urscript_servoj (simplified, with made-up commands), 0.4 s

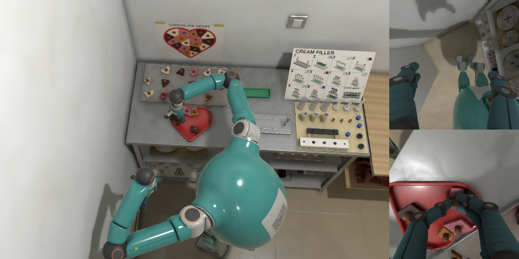R joints 76 71 -42 117 84 -98 75, 459 -244 838, 1 0 -100, 97 -25 1, 6, tips 0 -12 145, 12 12 146, -12 11 146. L joints 108 84 -39 137 -55 105 -3, 309 208 1023, 0 0 -100, 0 -100 0, 126, tips 0 75 145, 12 -74 147, -12 -74 147. Torso joints 387. Base. Camera -99 534 2661, 22 -38 -90, -86 -51 0
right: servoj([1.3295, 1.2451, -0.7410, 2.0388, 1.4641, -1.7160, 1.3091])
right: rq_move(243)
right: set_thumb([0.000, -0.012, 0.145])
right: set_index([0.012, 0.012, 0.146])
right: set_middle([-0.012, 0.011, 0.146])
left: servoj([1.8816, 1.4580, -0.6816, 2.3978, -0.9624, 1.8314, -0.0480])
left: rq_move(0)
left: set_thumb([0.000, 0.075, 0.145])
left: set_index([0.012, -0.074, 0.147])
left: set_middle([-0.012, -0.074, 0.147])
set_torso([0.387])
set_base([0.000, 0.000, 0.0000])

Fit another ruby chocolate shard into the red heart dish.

right: servoj([1.3268, 1.2432, -0.7429, 2.0366, 1.4588, -1.7131, 1.3079])
right: rq_move(255)
right: set_thumb([0.000, -0.008, 0.144])
right: set_index([0.012, 0.008, 0.145])
right: set_middle([-0.012, 0.008, 0.145])
set_base([0.000, 0.000, -0.0002])
